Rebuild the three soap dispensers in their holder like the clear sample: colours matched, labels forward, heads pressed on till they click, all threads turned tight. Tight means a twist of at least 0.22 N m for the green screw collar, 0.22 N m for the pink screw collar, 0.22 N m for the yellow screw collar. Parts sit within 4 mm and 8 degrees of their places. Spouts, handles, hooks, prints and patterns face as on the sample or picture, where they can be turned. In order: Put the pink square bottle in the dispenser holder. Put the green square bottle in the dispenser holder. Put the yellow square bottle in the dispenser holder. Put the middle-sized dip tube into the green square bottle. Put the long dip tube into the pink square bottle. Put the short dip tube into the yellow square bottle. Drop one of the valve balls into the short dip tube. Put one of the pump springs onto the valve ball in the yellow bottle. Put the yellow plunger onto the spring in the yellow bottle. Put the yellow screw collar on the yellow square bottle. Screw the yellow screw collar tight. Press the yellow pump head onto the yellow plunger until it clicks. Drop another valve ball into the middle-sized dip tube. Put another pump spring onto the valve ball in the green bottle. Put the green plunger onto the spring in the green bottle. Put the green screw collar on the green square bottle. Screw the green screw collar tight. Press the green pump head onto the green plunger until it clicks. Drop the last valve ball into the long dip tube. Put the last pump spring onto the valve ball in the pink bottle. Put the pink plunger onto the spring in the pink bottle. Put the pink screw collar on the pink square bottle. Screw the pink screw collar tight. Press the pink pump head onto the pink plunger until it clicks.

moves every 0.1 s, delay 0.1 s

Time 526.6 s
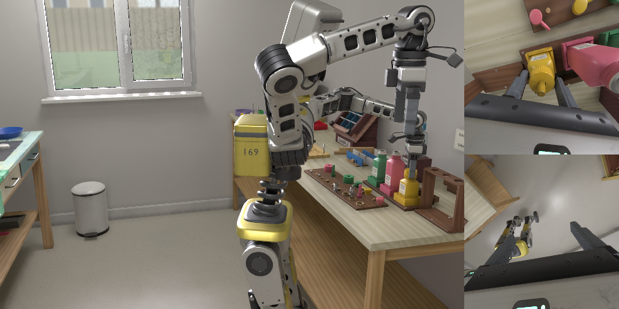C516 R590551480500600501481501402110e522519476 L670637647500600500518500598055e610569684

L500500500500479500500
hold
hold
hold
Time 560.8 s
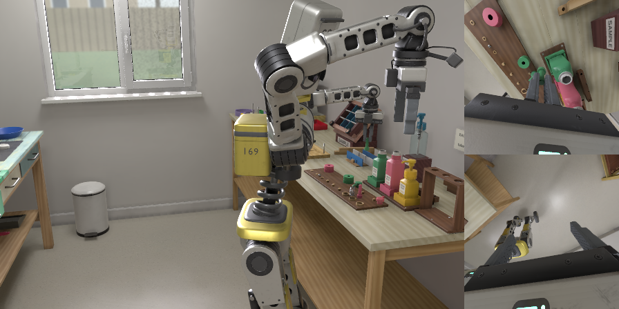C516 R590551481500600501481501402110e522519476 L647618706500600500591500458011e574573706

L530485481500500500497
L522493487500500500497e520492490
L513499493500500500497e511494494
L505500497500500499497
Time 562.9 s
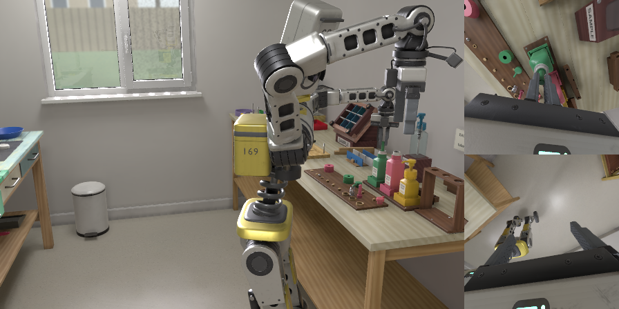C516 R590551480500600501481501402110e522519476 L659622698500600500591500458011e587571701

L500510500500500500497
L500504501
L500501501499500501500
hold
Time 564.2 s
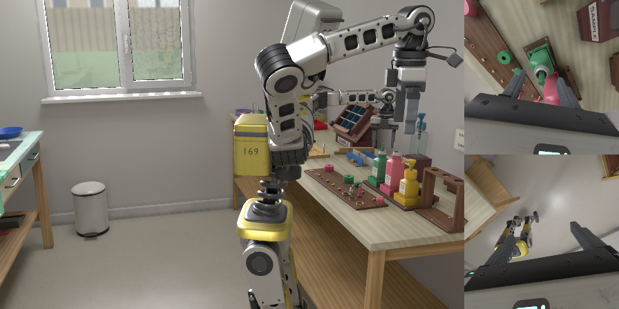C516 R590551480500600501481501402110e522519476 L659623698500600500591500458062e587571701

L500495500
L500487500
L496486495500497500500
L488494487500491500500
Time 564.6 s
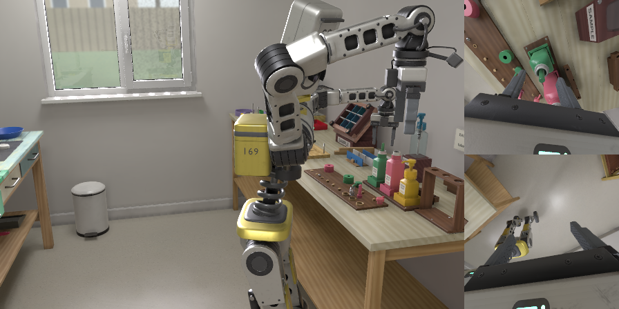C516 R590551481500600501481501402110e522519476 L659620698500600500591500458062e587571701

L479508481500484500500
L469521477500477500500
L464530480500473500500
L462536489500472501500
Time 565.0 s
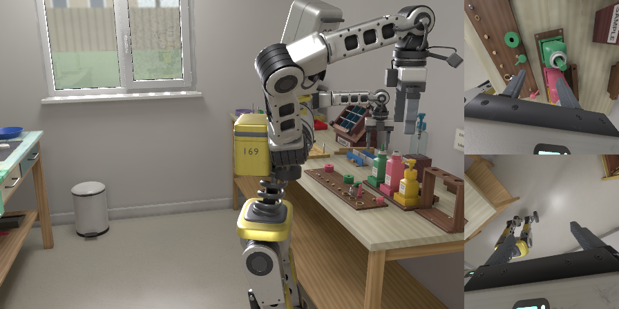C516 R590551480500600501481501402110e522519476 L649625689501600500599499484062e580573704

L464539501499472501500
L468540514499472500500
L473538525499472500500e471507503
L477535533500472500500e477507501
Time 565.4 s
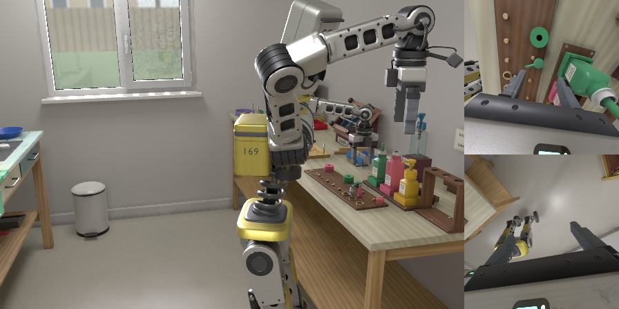C516 R590551480500600501481501402110e522519476 L634642692500600500597500526062e566575707

L483528534500475500500
L489520528500481500500
L494512518500489500500
L498505508
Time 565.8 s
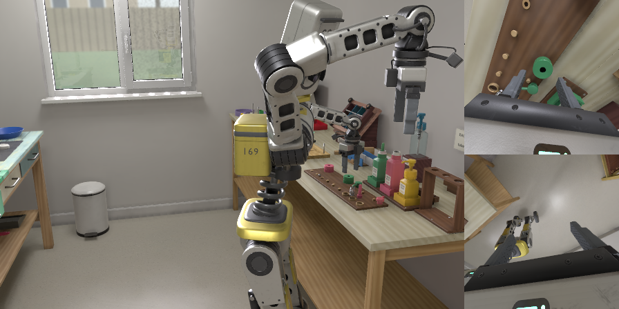C516 R590551481500600501481501402110e522519476 L627653705500600500583500556062e559577708

hold
hold
hold
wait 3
L499506499
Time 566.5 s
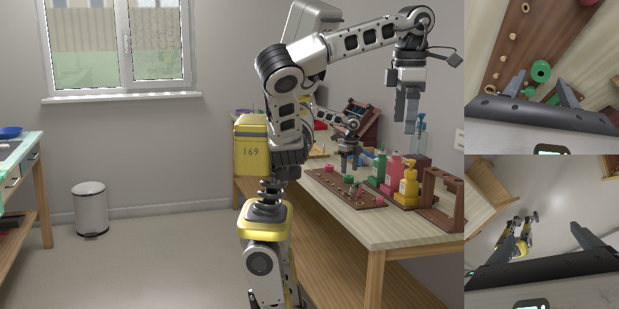C516 R590551480500600501481501402110e522519476 L627653706500600500582500557062e558577708

L499513499
L499518499
L499519500500499500500
L500515500
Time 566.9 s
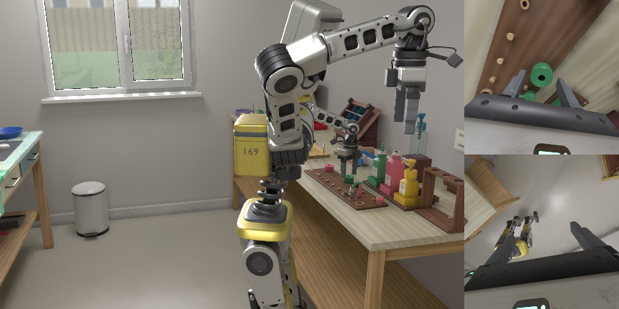C516 R590551480500600501481501402110e522519476 L627659705500600500582500557062e560577708

L500509500
L500504500
hold
hold
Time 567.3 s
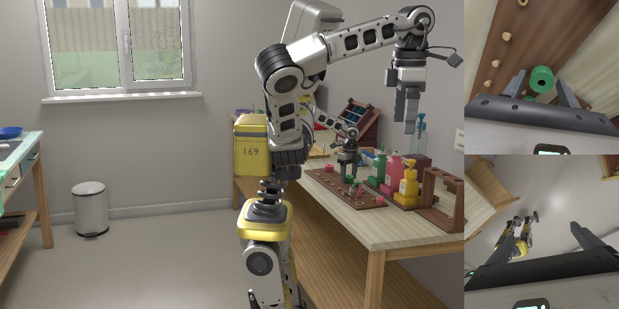C516 R590551480500600501481501402110e522519476 L627663705500600500581500558062e562577708

L500500500500500500480
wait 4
L500500500500500500496
hold
hold
L500492500500499500500
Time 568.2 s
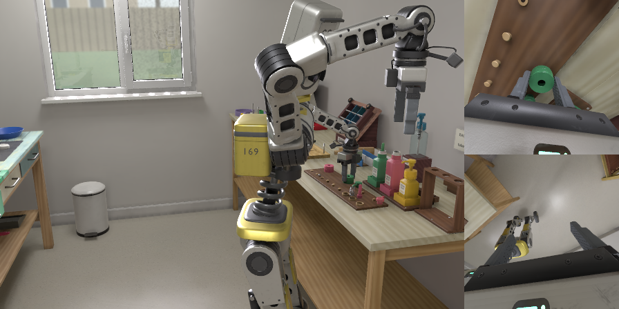C516 R590551480500600501481501402110e522519476 L627663705500600500581500558045e562577708

L500484500500494500500
L500479500500482500500
L500477500500470500500e492503500
L501476500500464500500e493504500
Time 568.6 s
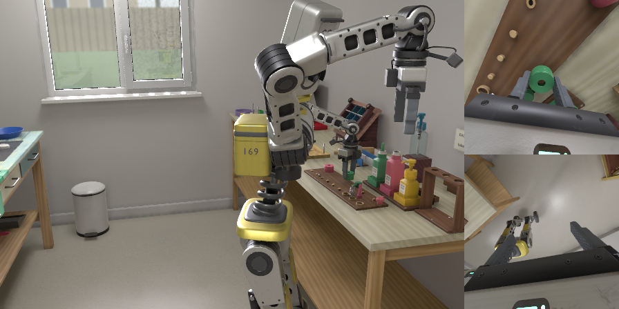C516 R590551480500600501481501402110e522519476 L627657705500600500574500568045e559576708

L502476500500463500500
L502476499500463501500
L502477499500463501500
L503477499500463500500
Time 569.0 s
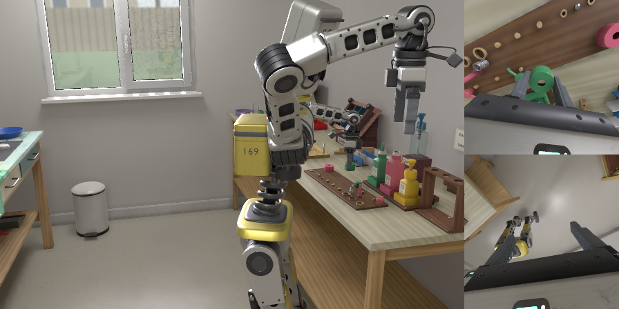C516 R590551481500600501481501402110e522519476 L627646705500600500528500596045e557577708

L504477499500463500500
L505477499500463500500e503501500
L506477499500464500500e504502500
L507477499500464500500e507502499
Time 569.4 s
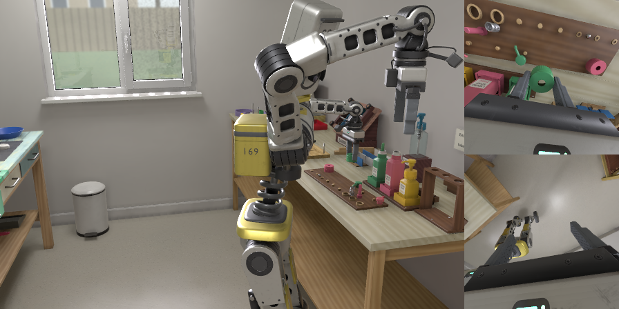C516 R590551480500600501481501402110e522519476 L629636705500600500473500596045e557577708

L508478498500463500500
L510479498500463500500
L511480497500463501500
L512480497500463500500
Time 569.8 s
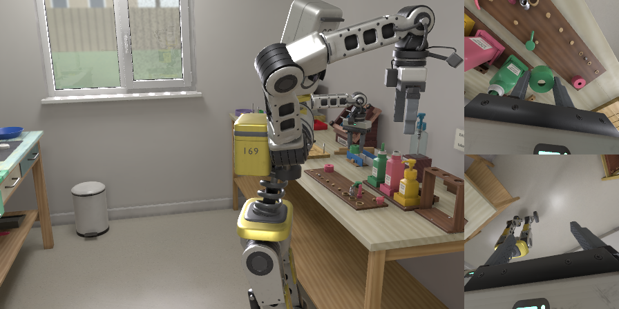C516 R590551480500600501481501402110e522519476 L632627704500600500427500568045e560577708

L513481497500463500500
L515483496500463500500
L517484496500463500500
L519486496500463500500
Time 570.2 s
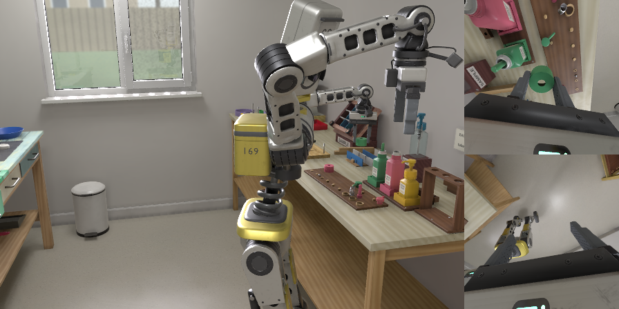C516 R590551480500600501481501402110e522519476 L638618703500600500402500519045e567575707

L521489495500464500500
L522492495500464500500
L522495495500463500500
L522497495500463500500
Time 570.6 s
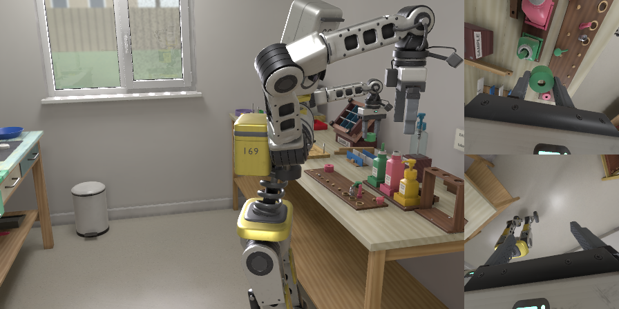C516 R590551480500600501481501402110e522519476 L647613701500600500406500466045e576572705

L523499495500464500500
L521502495500466500500
L518503496501471500500
L511502498501483500500
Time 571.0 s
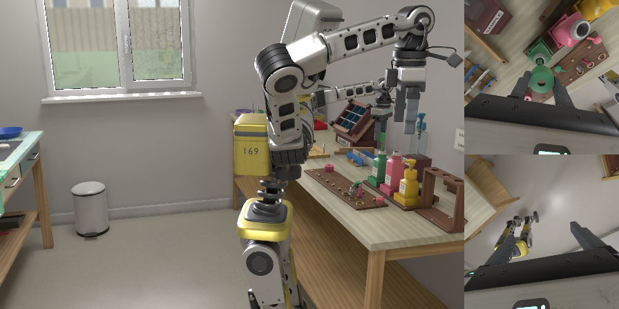C516 R590551480500600501481501402110e522519476 L657613698500600499437499422045e586571702

L504500499500494499500
L500500500
hold
hold
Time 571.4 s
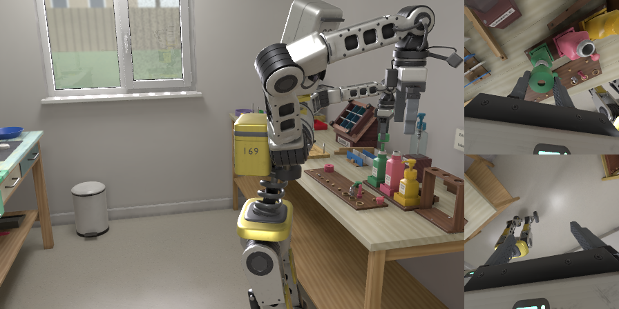C516 R590551480500600501481501402110e522519476 L659613698500600500450500413045e588571701

hold
hold
L499508500
L499516500500500501500
L500521500e498501500
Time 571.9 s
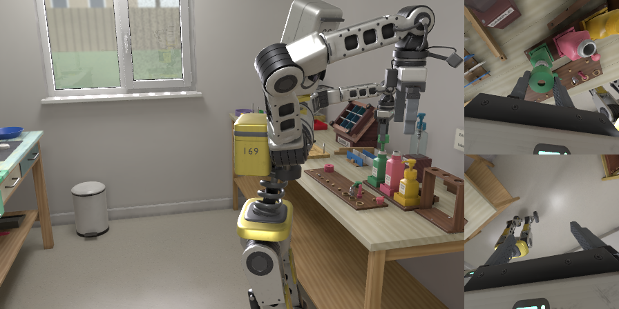C516 R590551480500600501481501402110e522519476 L659616698500600500450500414045e588571701

L500522500e498501500
L500520500e498502501
L500517500
L500514500
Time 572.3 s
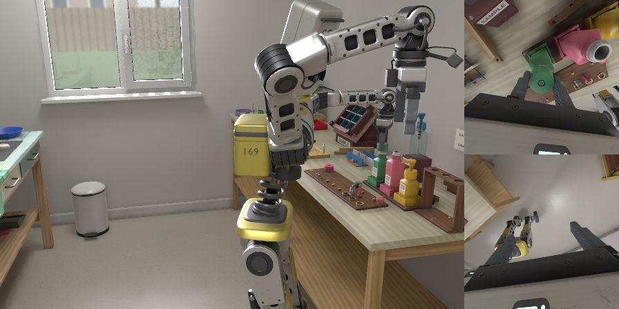C516 R590551480500600501481501402110e522519476 L659625698499600500450500414045e587572701

L500512500500502500500
L500508500500514500500
L500503500500528500500
L500501500500541500500
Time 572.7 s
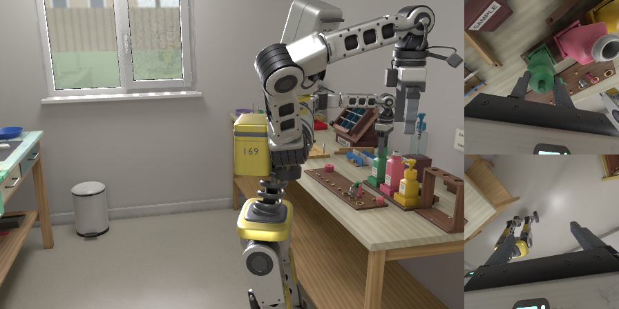C516 R590551480500600501481501402110e522519476 L659629698500600500438500421045e587573701

L500501500500551500500
L500501500500555500500
L500501500500556500500
L500501500500556500500
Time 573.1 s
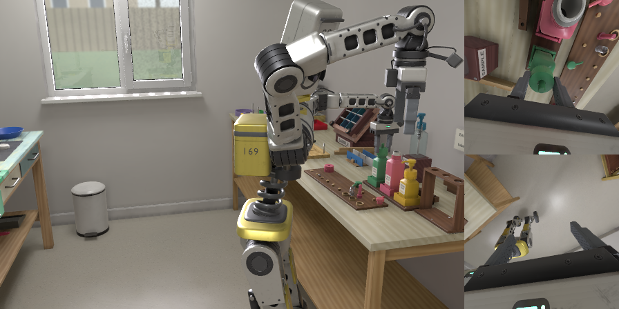C516 R590551480500600501481501402110e522519476 L659629698500600501401500485045e587573701

L501501500500556500500
Re500500501 L501501500500556500500e500497500
L500501500500556500500
L500501500500556500500
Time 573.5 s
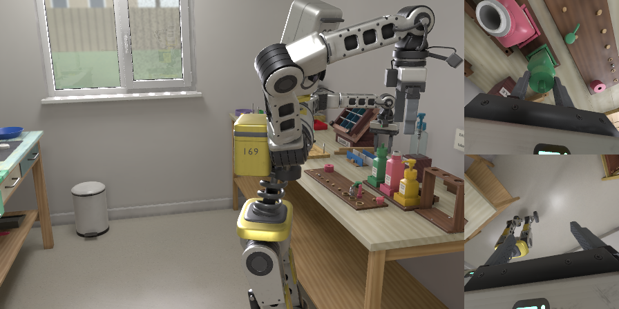C516 R590551480500600501481501402110e522519476 L659629698500600501422500563045e587573701

L500502500500555500500
L501502500500555500500
L501502500500556500500
L501502500500556500500
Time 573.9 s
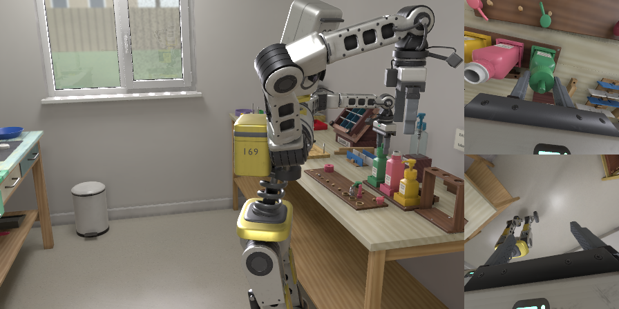C516 R590551480500600501481501402110e522519476 L659629698500600500493500600045e587573701

L500502500500556500500
L500502500500556500500
L501502500500556500500
Re499500500 L501502500500556500500e501497500
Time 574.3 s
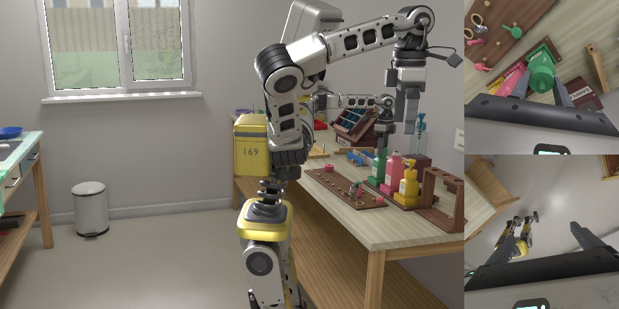C516 R590551480500600501481501402110e522519476 L659629698500600500570500572045e587573701

L501502500500556500500
L500502499500555500500
L500502499500555500500
L500502500500556500500
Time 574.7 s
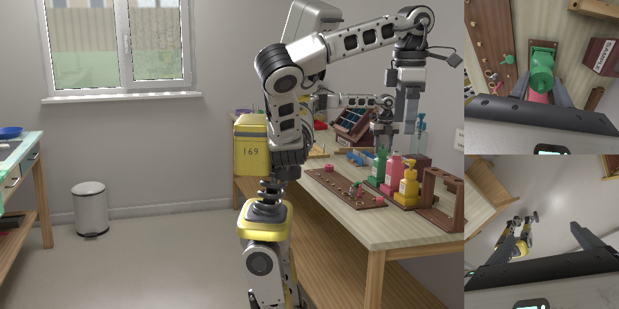C516 R590551480500600501481501402110e522519476 L659629698500600500600500498045e587573701

L500502500500556500500
L501502500500556500500
L501502500500554500500
L500502500500547500500
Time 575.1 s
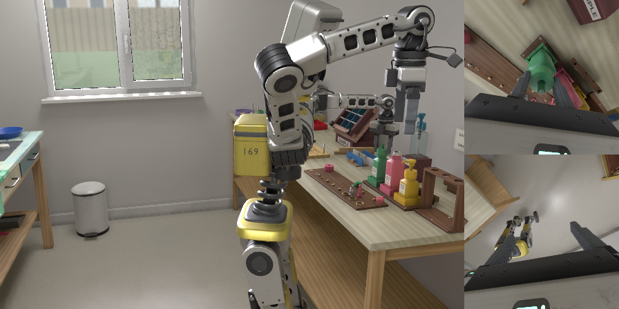C516 R590551480500600501481501402110e522519476 L659629698500600500566500425045e587573701

L500502500500536500500
L500502500500520500500
L500502500500507500500
hold
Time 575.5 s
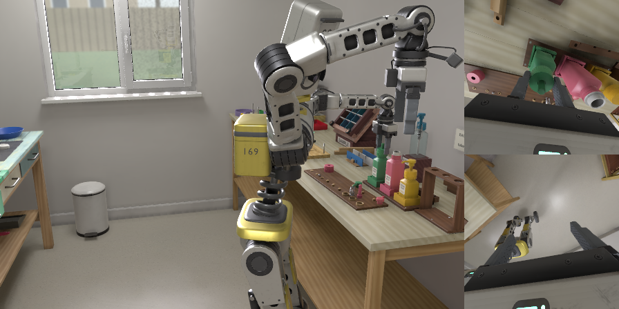C516 R590551480500600501481501402110e522519476 L659630698500600500527500404045e587574701

hold
L500500500
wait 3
L500501500500486500510
L500501500500471500500
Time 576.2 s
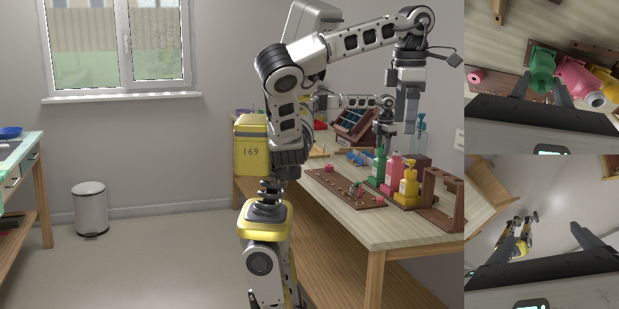C516 R590551480500600501481501402110e522519476 L659630698500600500529500404045e587574701

L500501499500458499500
L501500499500449499500
L500500500500444500500
L500500500500444500500
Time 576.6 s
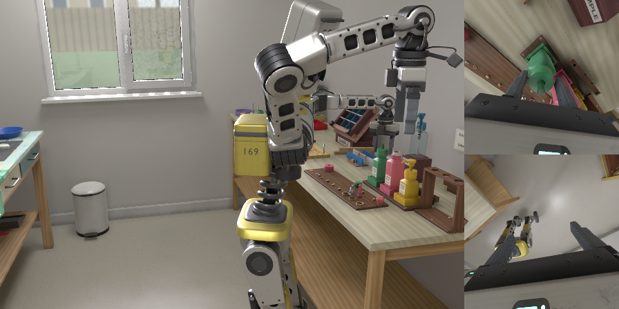C516 R590551480500600501481501402110e522519476 L659630698500600500582500443055e587574701

L500500500500444500500
L500500500500444500500
L500500500500444500500
L500500500500444500500
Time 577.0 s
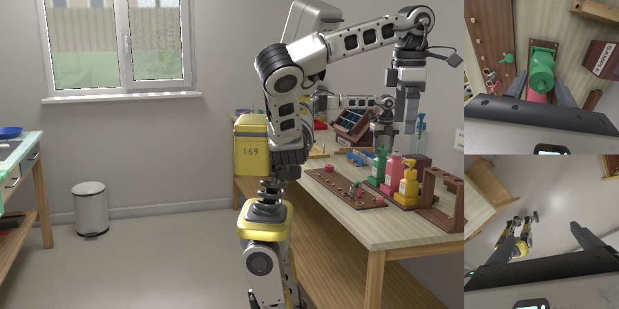C516 R590551480500600501481501402110e522519476 L659630698500600500597500522055e587574701

L500500500500444500500e500497500
L500500500500444500500
L500501500500444499500
L500501500500444500500
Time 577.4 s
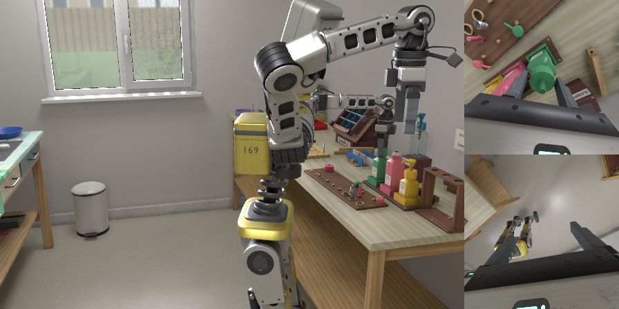C516 R590551480500600501481501402110e521518476 L659630698500600500549500587055e587574701

L500500501500444500500
L500500500500444500500
L500500500500444500500
L500500500500444500500
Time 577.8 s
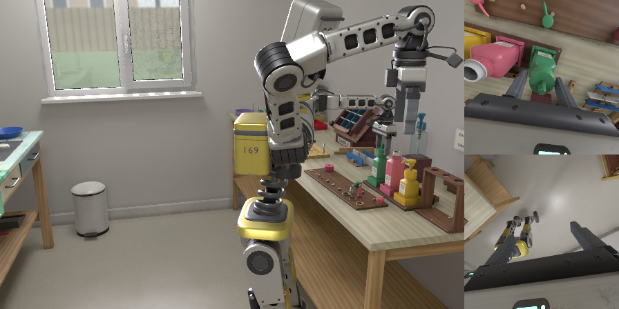C516 R590551480500600501481501402110e521518476 L659630698500600500468500595055e587574701

L500500500500444500500
L500500500500444500500
Re500501500 L500500500500444500500e501496500
L500500500500444500500
